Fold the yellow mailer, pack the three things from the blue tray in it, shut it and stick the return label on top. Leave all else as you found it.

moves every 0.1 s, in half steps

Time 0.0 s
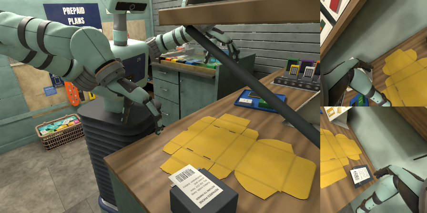C526 R485555346500600500588500453081t513490603i518589604m503590605e393498372 L549538415500600500412500547081t513510603i518411604m503410605e550511496

R499496504 L499496504
R499490504 L497490503e494486500
R497478503e501484499 L496478504e487460507
R494464503499500499500e499468499 L497464506499500499500e482440513
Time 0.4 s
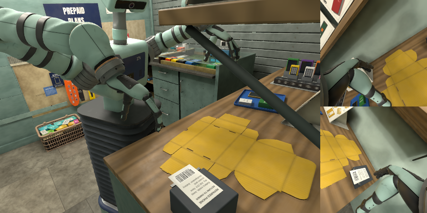C526 R485553346500600501588500453081t513490603i518589604m503590605e392496372 L549536415500600500412500547081t513510603i518411604m503410605e549506497

R494450506e497462494 L496450507e477430511
R497442506e499462490 L496442507e475430508
R499450504e500468489 L499448504e479440504
R500458500e499472487 L501460501e484452501
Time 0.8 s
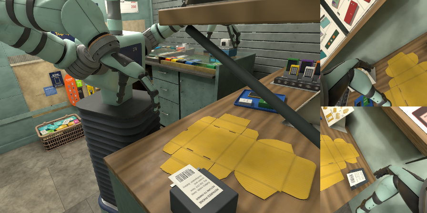C526 R484541347501600500588499453081t513490603i518589604m503590605e391487372 L548523415500600500412500547081t513510603i518411604m503410605e543490499

R501462501e499474487 L503464500e487456501
R501462501e499472487 L501462501e487458501
R500458503e499472487 L500458503e487456501
R499456504e499472487 L499458504e487454501
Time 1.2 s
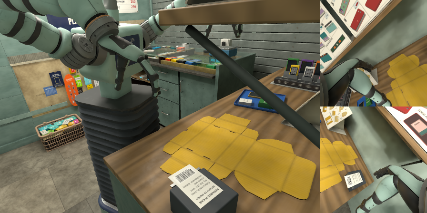C526 R484532346500600500588500453081t513490603i518589604m503590605e391481370 L549514415500600500412500547081t513510603i518411604m503410605e540480500

R499458504e500474486 L499460504e489454500
R499466501500500500500e501478484 L500468503e490458499
R500478500e503486486 L501480501e493468499
R501492501e503496492 Le497486497
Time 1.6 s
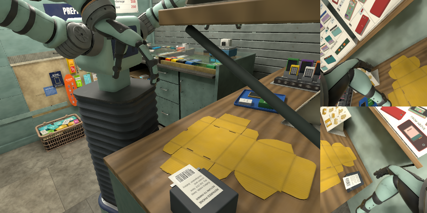C526 R484526346500600500588500453081t513490603i518589604m503590605e391475367 L549509415500600500412500547081t513510603i518411604m503410605e538471501

Re503502497
R501498504500500500500
L499494504500500500500
L499494504
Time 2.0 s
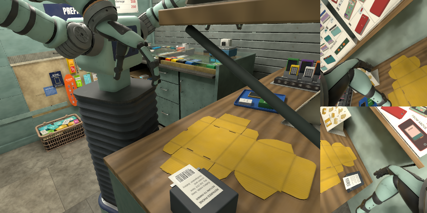C526 R485527346500600500588500453081t513490603i518589604m503590605e391475366 L549509415500600500412500547081t513510603i518411604m503410605e538470501

R496494504 B500501498
B503506488
R499494504 B506513473
B510520458
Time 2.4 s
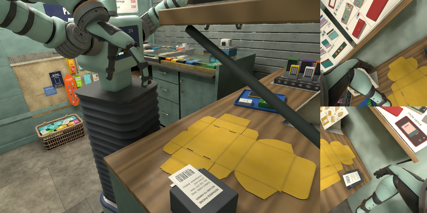C526 R479527346501600500585500448081t513490603i518589604m503590605e389475371 L547509411500600500414500552081t513510603i518411604m503410605e542470499

B513526446
B515530438
B516531435
B515530437
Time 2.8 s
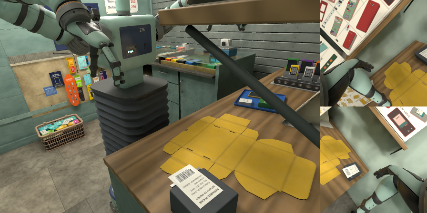C526 R467526350500600500574500433081t513490603i518589604m503590605e381475390 L546509401500600500426500567081t513510603i518411604m503410605e555471488

B514527443
L494496499500500500500 B511522454
L496496500 B507515469
B503507485
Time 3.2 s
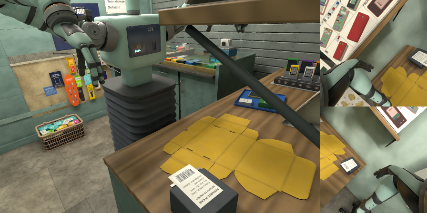C526 R458526353500600500565500424081t513490603i518589604m503590605e378475406 L543509393500600500435500576081t513510603i518411604m503410605e563470477

hold
hold
hold
hold
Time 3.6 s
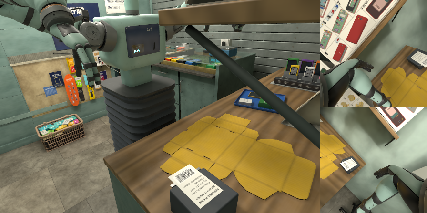C526 R456527353501600500565500424081t513490603i518589604m503590605e377475407 L541509393500600500435500576081t513510603i518411604m503410605e563470477

hold
hold
hold
hold
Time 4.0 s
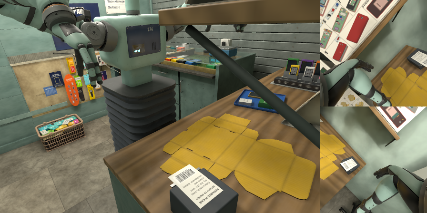C526 R457527353500600500565500424081t513490603i518589604m503590605e377475407 L543509393500600500435500576081t513510603i518411604m503410605e564470477

hold
E501501
E514513
E537536
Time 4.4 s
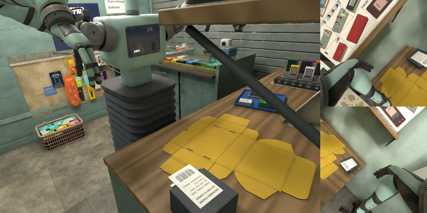C526 R457527353500600500565500424081t513490603i518589604m503590605e377475407 L542509393500600500435500576081t513510603i518411604m503410605e564470477

E560557
E566563
E549547
hold
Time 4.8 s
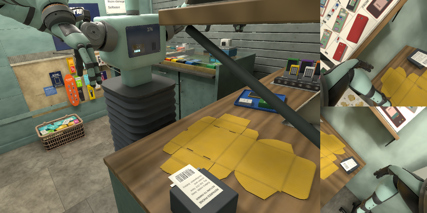C526 R457527353500600500565500424081t513490603i518589604m503590605e377475407 L542509393500600500435500576081t513510603i518411604m503410605e564470477

hold
hold
hold
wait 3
L500500503500502500500
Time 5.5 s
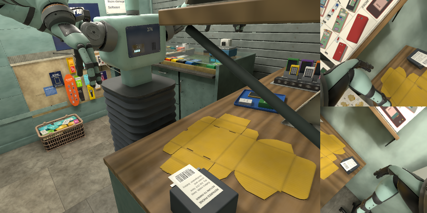C526 R457527353500600500565500424081t513490603i518589604m503590605e377475407 L542509393500600500435500576081t513510603i518411604m503410605e564470477

L499510504503510503500
L499526504507520504500
L499542504512530505500
L499554504512540508500e531564492
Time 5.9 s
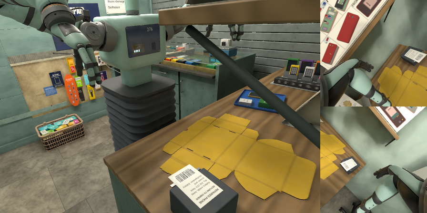C526 R457527353500600500565500424081t513490603i518589604m503590605e377475407 L542514393498600505444495583081t513510603i518411604m503410605e567476477

L502562507511550509500e541586498
L505570510508558512500e543596505
L510576513502562513500e541606511
L518578516494564510500e540618524
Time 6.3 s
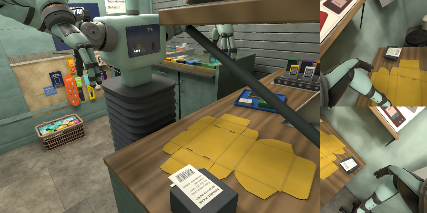C526 R457527353500600500565500424081t513490603i518589604m503590605e377475407 L542529395495599513482486597081t513510603i518411604m503410605e576497478

L527580518485566508500e535624536
L538582520476562506500e528630548
L549584523469556499500e517632557
L559584530463548494500e508628567
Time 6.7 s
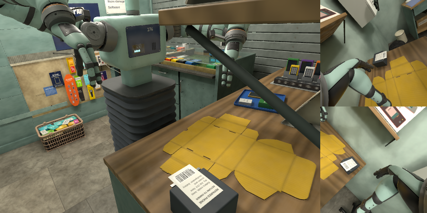C526 R457526353500600500565500424081t513490603i518589604m503590605e377475407 L549547398494600502530500595081t513510603i518411604m503410605e582525488

L569584536459538489500e497620577
L574582543460530482500e488610582
L579580549463522476500e482596582
L578576554468514473500e478580581
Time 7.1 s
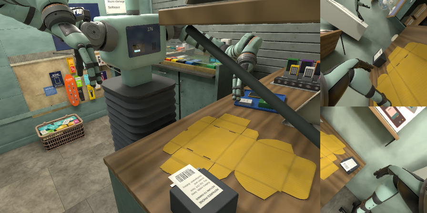C526 R457527353500600500565500424081t513490603i518589604m503590605e377475407 L567568406503595470558523578081t513510603i518411604m503410605e581550507

L572568557474508469500e474566576
L565560556478506470500e472552569
L553550551484504473500e476540558
L540536542490502478500e481528544
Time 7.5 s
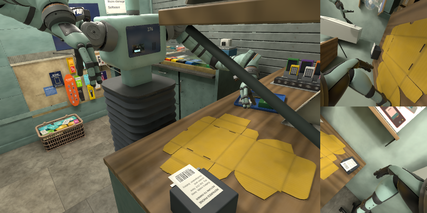C526 R457526353500600500565500424081t513490603i518589604m503590605e377475407 L583582417520586453567523571081t513510603i518411604m503410605e575562522

L528524532495500485500
L514510517497500492500
hold
hold
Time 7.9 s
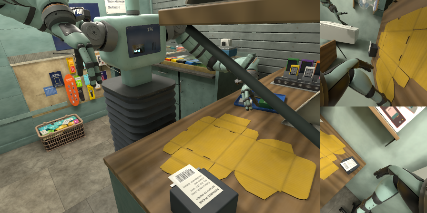C526 R457526353500600500565500424081t513490603i518589604m503590605e377475407 L587586422526583450569520570081t513510603i518411604m503410605e573564527

L499498502
hold
hold
R503500500498496499500
R507508492496490499500
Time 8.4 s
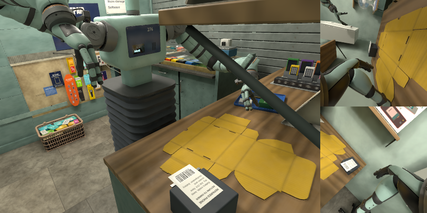C526 R458527353501600499567499426081t513490603i518589604m503590605e377476406 L587586422526583450569520570081t513510603i518411604m503410605e573564527

R513520482494482498500
R522532474490474496500
R532544469487466497500
R543556466484462494500e512598447
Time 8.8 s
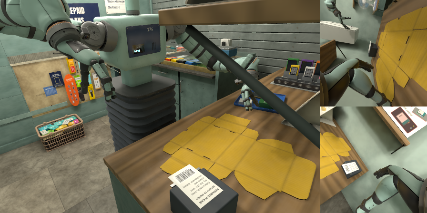C526 R464536346504600492582492443081t513490603i518589604m503590605e377490398 L587586421526583450569520570081t513510603i518411604m503410605e573564527

R556568466480458493500
R570580474474454493500
R584590482470452495500
R599594496467452495500
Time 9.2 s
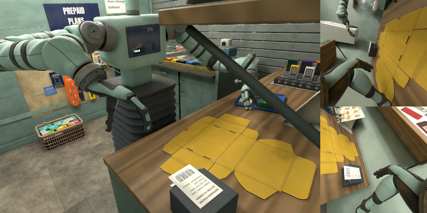C526 R481555339514596476596481478081t513490603i518589604m503590605e385516387 L587586421526583450569520570081t513510603i518411604m503410605e573564527

R613596510466452494500e579632479
R620592527466454494500e587628494
R624584543466458494500e593616506
R622574558466460494500e593600514
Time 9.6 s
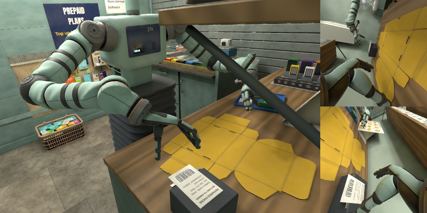C526 R509575345529587460596476517081t513490603i518589604m503590605e405543384 L587586421526583450569520570081t513510603i518411604m503410605e573564527

R615560565466464494500e590584522
R601544563470468495500e580566527
R584530559476474495500e569550528
R562520551481480494500e551536523
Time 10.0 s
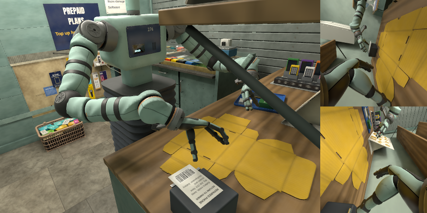C526 R531585358542577451588479543081t513490603i518589604m503590605e422558390 L587586422526583450569520570081t513510603i518411604m503410605e573564527

R539510534487488497500e534522516
R517502517
R503498505498498499500
hold
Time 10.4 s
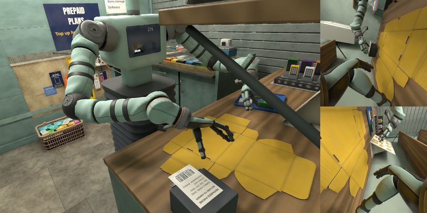C526 R535586361545574450586480548081t513490603i518589604m503590605e426561392 L587586422526583450569520570081t513510603i518411604m503410605e573564527

hold
hold
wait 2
R497494503
hold
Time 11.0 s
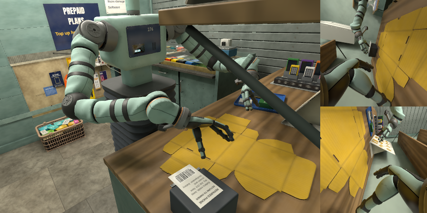C526 R535585361545574450586480548081t513490603i518589604m503590605e426561392 L587586422526583450569520570081t513510603i518411604m503410605e573564527

R496496502
hold
hold
R499524502t500502501i500498501m500497500 L497524503t500498501i500502501m500503500
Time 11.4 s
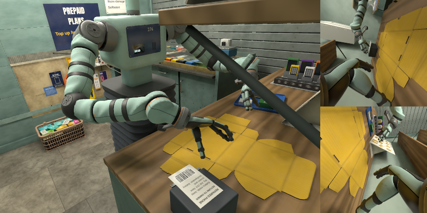C526 R534586361545574450586480548081t513490603i518589604m503590605e426561392 L587586422526583450569520570081t513510603i518411604m503410605e573564527

R497552503t500505501i500495501m500495500 L497550503501500498500t500495501i500505501m500505500
R499560504m500495500 L497558503m500505500
R497558503t500506500i500495500m500495500 L496558505t500494500i500506500m500505500
R497554503t500505500i500496500m500495500 L495554503t500495500i500504500m500505500
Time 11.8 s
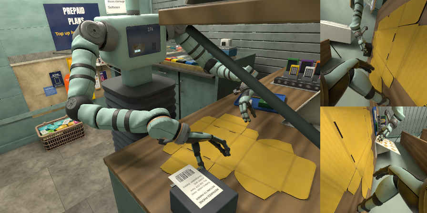C526 R534599361545574450586480548076t513495604i518583605m503584605e427564395 L587599422526583451569520570076t513505604i518417605m503416605e569568527

R497548503t500505501m500499500 L496546505t500492501i500505501m500503500
R497538503t500514501i500491501m500495500 L497536503t500499500i500501500m500502500
R499526504t500501500i500499500m500498500 L497526503m500501500
R499512502 L497514503t500502500
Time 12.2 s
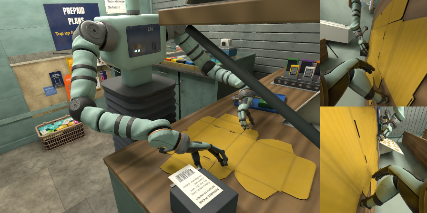C526 R534608362545574450586480548062t510504605i518577606m504580605e428566397 L586608423527583450569520570068t512501604i518420605m504419605e565571526

Rt502493499 Lt500501500
Rt504492500 L500502500502500501500
Rt505492499 Lt503502500
Rt506492499 Lt504502500
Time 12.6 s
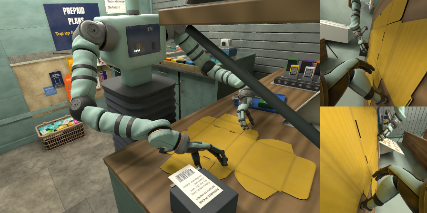C526 R534608362545574449586481548066t509501605i518580605m504580605e429566397 L586608423527583451569519570068t510500605i518420605m504419605e565571526

R497500500t507493499 L500500500t504503500
R492498506504500501500t508492499 L495498506502502501500
R484496513506498502500t509493500 L487496512505504504500t505503500
R473494522510494504500t510495500 L480494520505506507500
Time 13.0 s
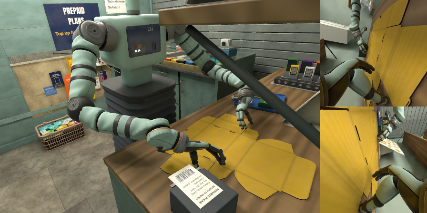C526 R532608363544576452585481549072t510496604i518580605m504580605e427566396 L584608424524585453570519569070t511502605i518420605m504419605e566571527

R465496531513492506500 L476494522506506508500t506501500
R461498535515490507500t509499500e469496497 L475496523508506509500
R461498535515488507500t509500500 L473496525508508509500
R458498540518488510500t509501500 L472498529509510508500e501498514
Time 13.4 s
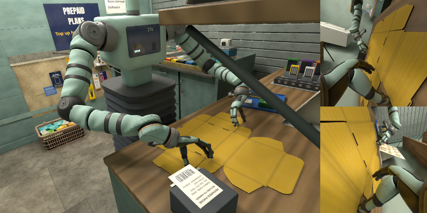C526 R524607371543583463582481553072t512495604i518580605m504580605e420565395 L579607430517589457572519566071t514503604i518420605m504419605e567570531

R451498548521486513500 L468498534511510509500t503499500
R448500551521484513500t508501500 L464498535512510508500
R449500553519484514500t508502500 L466498537510512506500
R449500553517484514500 L466498537508512507500t502499500
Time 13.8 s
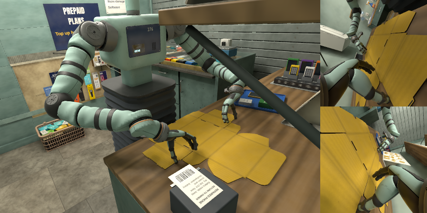C526 R515607381538590478579482559071t513496604i518580605m504580605e412560393 L572607437510592462576517562070t514502604i518420605m504419605e568569535

R450500555514484512500t507502501 L466500537509510505500
R450502555512486510500 L467500535509508505500t501499500
R453502555512490510500 L470498535509504505500t501499500
R461502548511494509500t505501500 L473498532509502505500
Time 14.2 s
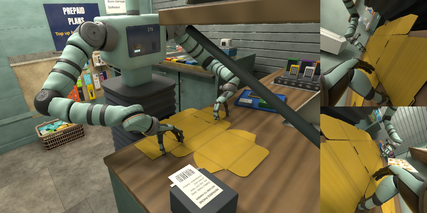C526 R504607393531594488574484565070t514497605i518580605m504580605e404557393 L565608445505595468579516559069t514501604i518420605m504419605e569567541

R467502538509498508500t505502500 L476498527506500505500
R471502533506500508500 L476498527506500505500t499500500
R477500530506500505500t504502500 L478498526507500504500
R487496518 L487492515
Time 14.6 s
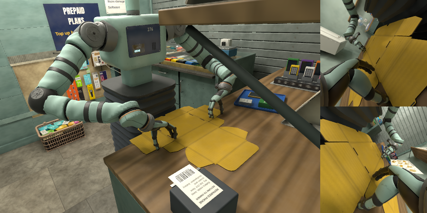C526 R498607400526596493574485565068t515499604i518580605m504580605e400555393 L559608451502596474579515560069t513501604i518420605m504419605e568566546

R496486505 L496484502
R503464497t501500500 L504462495
R503446497t497499500 L504446495498500499500e515484497
R501462498t495499500 L501462498
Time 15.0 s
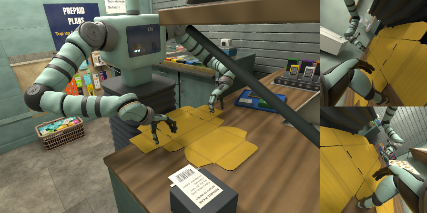C526 R498601400526596493574484565068t517499604i518580605m504580605e399552391 L560601450503596473579515560069t513501604i518420605m504419605e571563546

R499486502
hold
hold
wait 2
R500498500 L499496502
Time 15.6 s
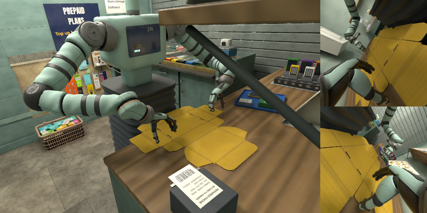C526 R498599400526596494574484565069t513499604i518580605m504580605e399551391 L560599450503596473579515560069t513501604i518420605m504419605e571563546

hold
L499496502
hold
hold
B499500500
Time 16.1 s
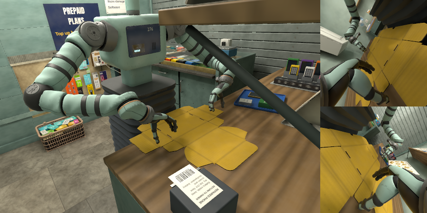C526 R498599400526596494574484565069t513499604i518580605m504580605e399551391 L560599450503596473579515560069t513501604i518420605m504419605e572563546

B491501499
B476502497
B462502495
B454503494
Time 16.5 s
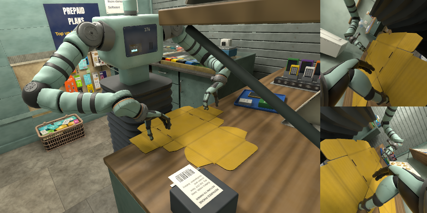C526 R490600409526596494575484564069t513499604i518580605m504580605e392551399 L553599459502596473579515559069t513501604i518420605m504419605e566563554

B453504493
B458503494
R509502492 B471502496
B487501498
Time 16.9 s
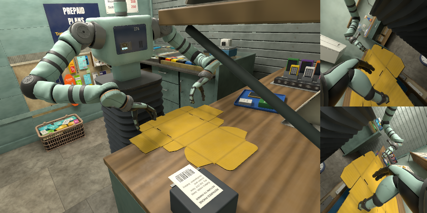C526 R478599423527596492576484563069t513499604i518580605m504580605e381551415 L541598472502596472580515558069t513501604i518420605m504419605e557563565

hold
hold
hold
hold
